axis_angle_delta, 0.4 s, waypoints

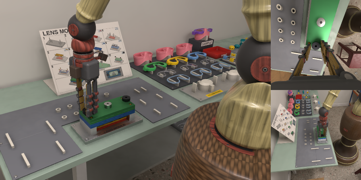R 537 -54 102, 0 -1 -100, -96 29 0, 39. Base. Camera 108 604 573, 32 -83 -46, -93 -38 4

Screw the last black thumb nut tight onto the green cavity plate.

rotation: 0.05 -0.07 -1.00 0.2; gripper: 1.6
base: 0.0 0.0 0.0
